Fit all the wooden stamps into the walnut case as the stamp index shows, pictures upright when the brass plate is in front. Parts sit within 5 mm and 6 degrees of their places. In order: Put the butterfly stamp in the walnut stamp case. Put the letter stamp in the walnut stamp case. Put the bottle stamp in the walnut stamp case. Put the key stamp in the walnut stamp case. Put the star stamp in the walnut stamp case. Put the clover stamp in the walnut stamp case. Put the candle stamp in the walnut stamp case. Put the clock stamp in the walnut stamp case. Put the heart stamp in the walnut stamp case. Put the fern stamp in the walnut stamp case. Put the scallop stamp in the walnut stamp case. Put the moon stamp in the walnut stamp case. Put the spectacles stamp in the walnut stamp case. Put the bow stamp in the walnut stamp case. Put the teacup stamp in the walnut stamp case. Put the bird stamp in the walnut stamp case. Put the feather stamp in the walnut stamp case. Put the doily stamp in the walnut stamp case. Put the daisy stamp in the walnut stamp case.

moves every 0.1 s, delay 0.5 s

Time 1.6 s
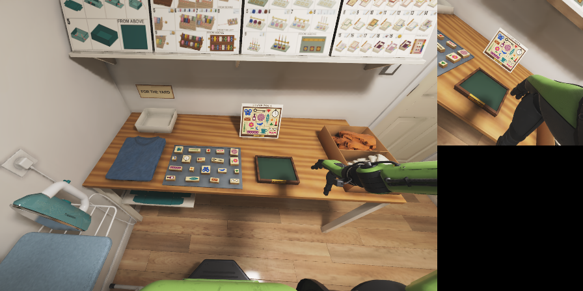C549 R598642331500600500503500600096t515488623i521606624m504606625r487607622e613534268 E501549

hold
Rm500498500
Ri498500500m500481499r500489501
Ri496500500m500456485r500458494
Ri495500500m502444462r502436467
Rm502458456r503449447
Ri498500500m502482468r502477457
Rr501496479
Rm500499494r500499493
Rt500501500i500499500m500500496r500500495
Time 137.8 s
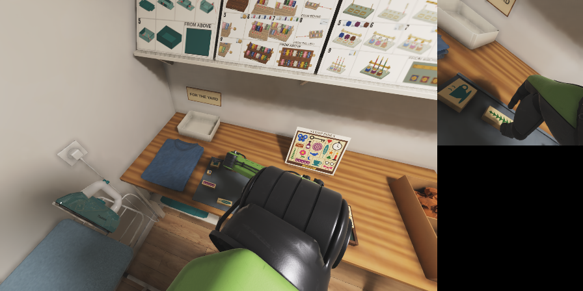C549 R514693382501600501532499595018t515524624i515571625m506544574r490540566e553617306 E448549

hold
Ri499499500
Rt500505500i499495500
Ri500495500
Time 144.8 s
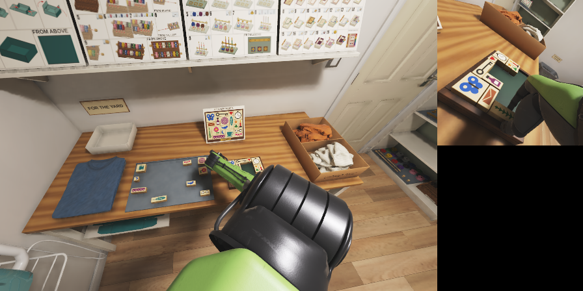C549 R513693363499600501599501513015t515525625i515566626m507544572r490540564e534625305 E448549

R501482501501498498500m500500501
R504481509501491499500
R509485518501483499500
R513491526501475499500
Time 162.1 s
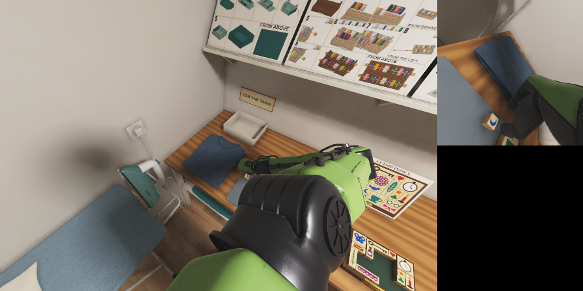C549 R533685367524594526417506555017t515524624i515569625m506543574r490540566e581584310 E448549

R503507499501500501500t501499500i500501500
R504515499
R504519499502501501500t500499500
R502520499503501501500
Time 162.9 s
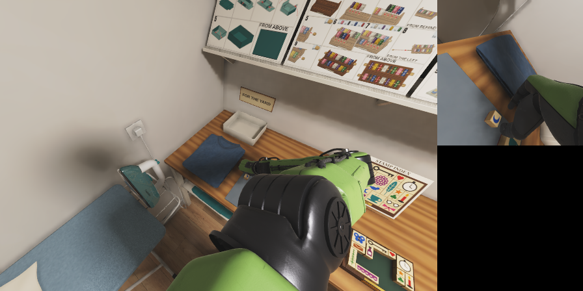C549 R534689367522594527417504556018t515523624i515570625m506543574r490540566e580591305 E448549

R500500500
hold
Rt500504500i499497500
hold
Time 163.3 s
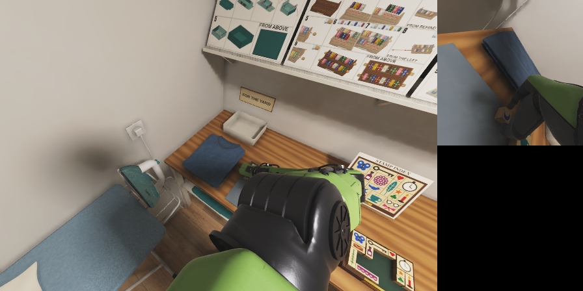C549 R534696367521593530417501556018t515523624i515570625m506543574r490540566e578598301 E448549

Rt500504500i500496500
Rt500504500i500496500
Ri500496500
Rt500503500i500496500
Rt500501500i500498500
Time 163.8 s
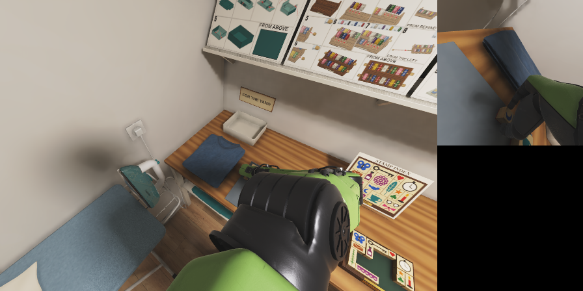C549 R534696367521593530417501556015t515526624i515568625m506543574r490540566e578598301 E448549

Rm500500499r500500499
R500498500i500499499m500500498r500500498
R500491500499500500500
R500482500498500499500t500503499i500497499
R499473501496503498500m500500499r500500499
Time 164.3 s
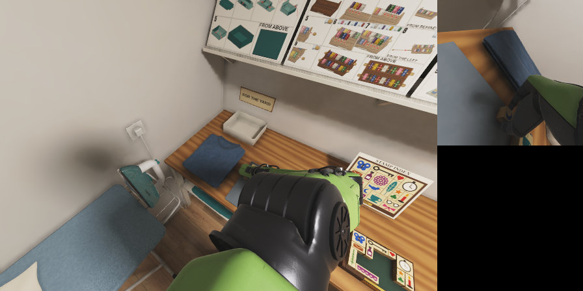C549 R534696367521593530417501556011t515528624i515566626m506543574r490540566e578598301 E448549

R496468501496507497500
R492475502498517498500
R491486502501526500500
R490494501503530501500
R490498502503531502500
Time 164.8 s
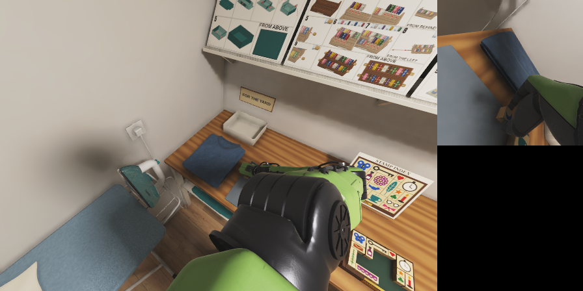C549 R534691367522593528418503557011t515528624i515565625m506543572r490540564e580590306 E448549

R489500503502531502500
R488500503501531502500
R489500504501531503500
R490499504500532503500
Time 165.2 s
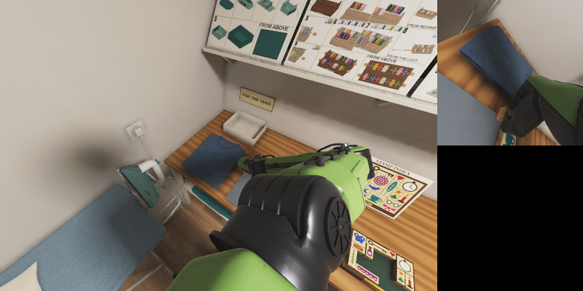C549 R531682367530594518438505578011t515528624i515565625m506543572r490540563e580589309 E448549

R491499504500532503500
R491499504500531502500
R491498503500531502500
R491498503500531502500
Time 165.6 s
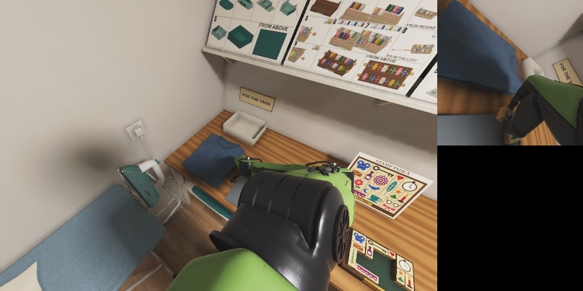C549 R526682368532594506480501598011t515528624i515565625m506543572r490540563e571604304 E448549

R491499503500531501500
R491499503499531500500
R490499503499531499500
R490499503499531498500
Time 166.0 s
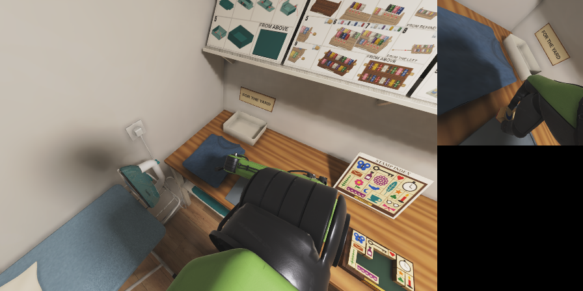C549 R522682369527596491527501596011t515528624i515565625m506543572r490540563e557615305 E448549

R490500503498531497500
R490500503497530496500
R490499503497526496500
R491499503497523496500
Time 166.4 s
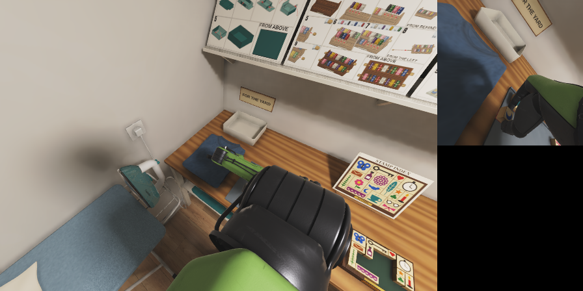C549 R518682370518596479568503573011t515528624i515565625m506543572r490540563e541620310 E448549

R493499502497519496500
R495499500497514497500
R497500500499507498500
hold
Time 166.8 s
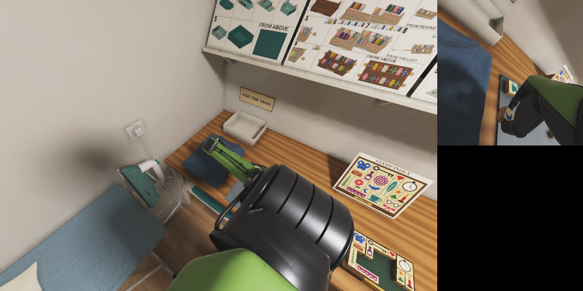C549 R512682371510594468595500531011t515528624i515565625m506543572r490540563e523619318 E448549

R501500500500500500500
hold
hold
B499500499
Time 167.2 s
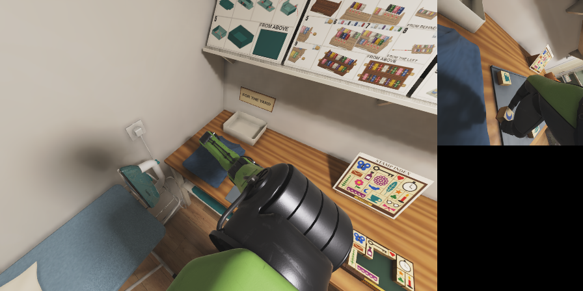C549 R509682371507593463599497510011t515528624i515565625m506543572r490540563e513614324 E448549

B495500494
B487500483
B477501470
R503499498 B468501459
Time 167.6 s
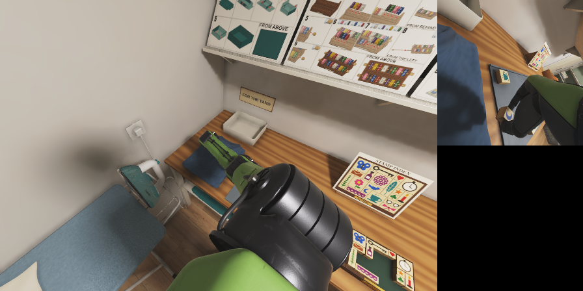C549 R509682371507593463599497510011t515528624i515565625m506543572r490540563e513614324 E448549

R504499498 B460502450
B453502441
B447503434
R500499499 B443504428
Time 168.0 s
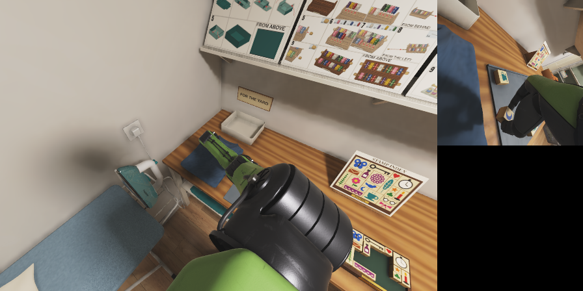C549 R510682371507593463599496510011t515528624i515565625m506543572r490540563e518614322 E448549

B441504424
R501499499 B439504424
B439504424
B441504425
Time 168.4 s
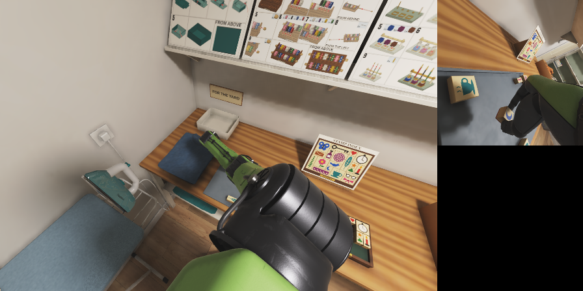C549 R510682371507593463599496510011t515528624i515565625m506543572r490540563e519614321 E448549

B445504429
B449504436
B456503445
B463502456
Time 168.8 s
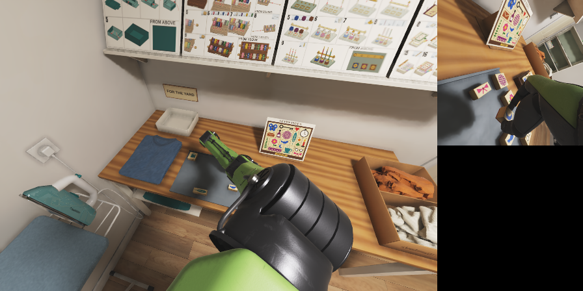C549 R510682371507593463599496510011t515528624i515565625m506543572r490540563e513614324 E448549

B472502466
R497500500 B480501476
B490501489
R497500500
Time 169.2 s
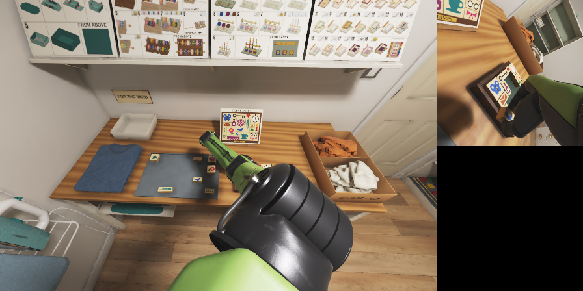C549 R509682372507593463599497510011t515528624i515565625m506543572r490540563e512614324 E448549

hold
hold
hold
R502500499 B500500500
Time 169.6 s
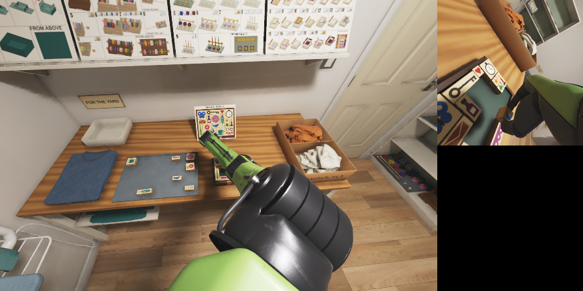C548 R509682372507593463599497510011t515528624i515565625m506543572r490540563e512614324 E448549

R502506499
R501512499501501501500
R500514499
R500513499
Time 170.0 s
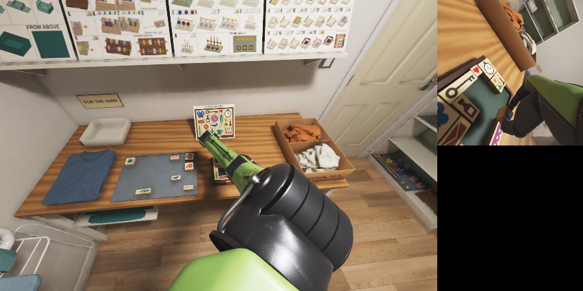C549 R509682371507593463599497510011t515528624i515565625m506543572r490540563e513614324 E448549

R501511499500500502500
R500510500
R500509500
R500508499501500501500
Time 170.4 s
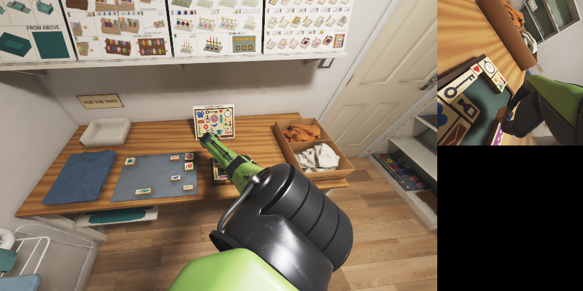C549 R510686371506593464600497509011t515528624i515565625m506543572r490540563e512615324 E448549

R500507499
R501505499
R500502500
hold
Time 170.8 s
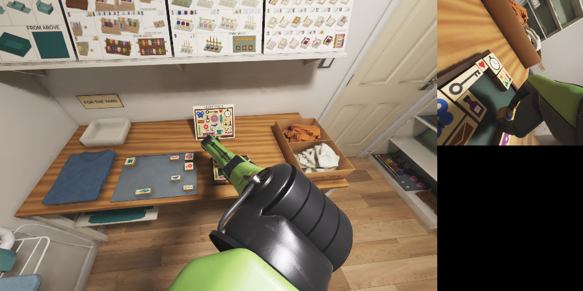C549 R510690371504593463600499509011t515528624i515565625m506543572r490540563e510614324 E448549

hold
R500500500
hold
Rt500501500i500499500
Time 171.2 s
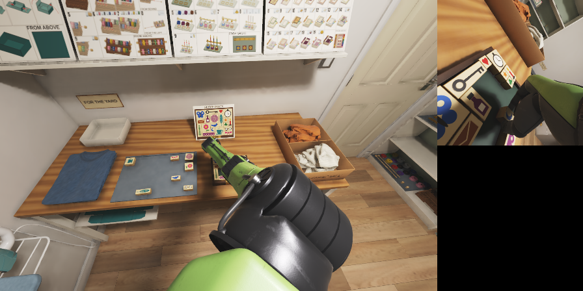C549 R510693370503593464600500509011t515528624i515565625m506543572r490540563e509614324 E448549

Rt500499500i500501500
Rt500498500i500502500
Rt500498500i500502500
hold
R500499500t500499500i500502500m500500501r500500501
R500491500t500499500m500500502r500500502
R500483500500499498500
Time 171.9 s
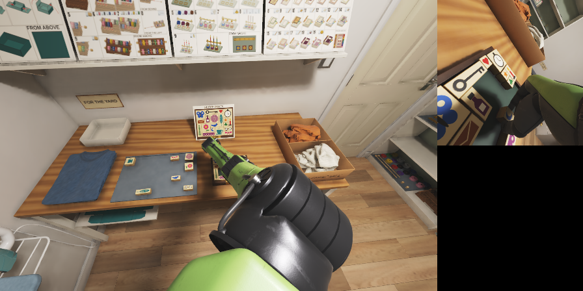C549 R510693370503593464600500509012t515527624i515566625m506543572r490540563e509614324 E448549

R500481498501495499500
R501484496502490500500m500500501r500500501
R504491492503482503500
R505497489503475505500
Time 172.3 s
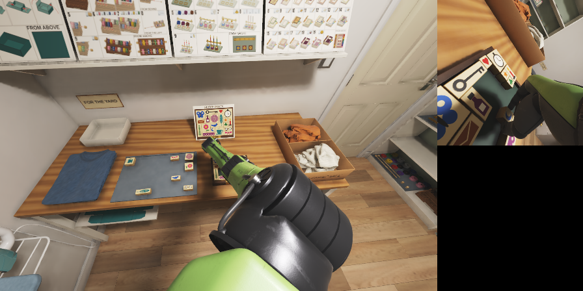C549 R510692370503593464600500509015t515526624i515568625m506543572r490540564e510614324 E448549

R505500489503471506500
R504500490502470506500
R504500490501469505500
R503501491500469504500
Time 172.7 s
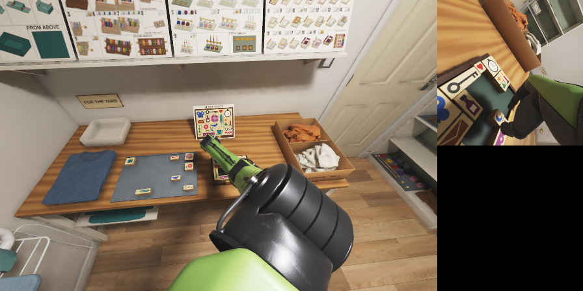C549 R511685370508594467598499520016t515525624i515569625m506543574r490540566e521619318 E448549

R503501491499470503500
R503501491499470502500
R503500491499469501500
R502500491499469500500
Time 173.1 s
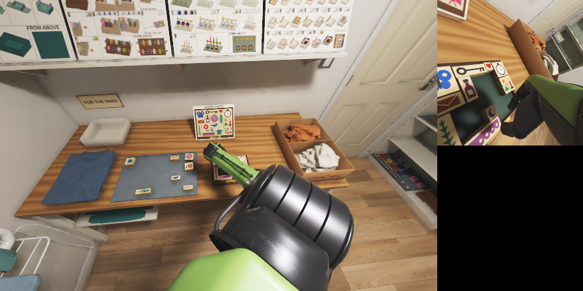C549 R513684365513596476576505564016t515525624i515569625m506543574r490540566e539622307 E448549

R503501491499470499500
R503501491499470498500
R503501491500470497500
R502501491500470497500
